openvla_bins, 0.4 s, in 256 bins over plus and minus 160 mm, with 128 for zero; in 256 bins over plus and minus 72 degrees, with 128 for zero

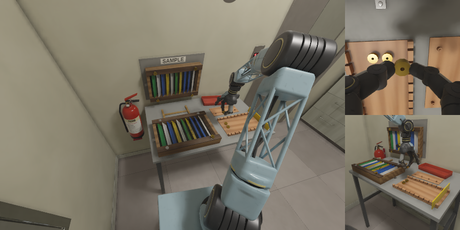R 410 -31 995, 0 70 71, -16 -70 69, 20, tips 0 -23 175, 30 95 176, 0 20 177, -30 97 176. Base. Camera 796, 0 -71 -70

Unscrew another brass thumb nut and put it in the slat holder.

164 134 123 128 183 182 8 128 128 128 128 128 128 128 128 128 128 128 128 128 128 128
